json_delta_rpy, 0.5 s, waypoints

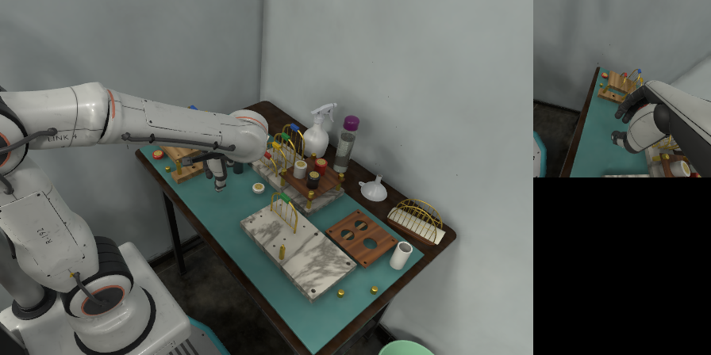R 425 121 143, 0 9 -100, 35 93 8, 29, tips 21 42 177, 34 91 178, 9 92 177, -14 57 94, -30 55 84. Base. Camera 44 -465 808, 51 52 -69, 75 -66 5

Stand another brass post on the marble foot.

{"arm": {"position": {"x": -13.2, "y": 178.6, "z": -17.7}, "rotation": {"roll": 0.9, "pitch": 0.2, "yaw": 7.8}, "thumb": {"thumb_x": 0.0, "thumb_y": 0.1, "thumb_z": 0.0}, "middle": {"middle_x": 0.0, "middle_y": 0.1, "middle_z": 0.0}, "little": {"little_x": 0.3, "little_y": 0.0, "little_z": 0.2}}}
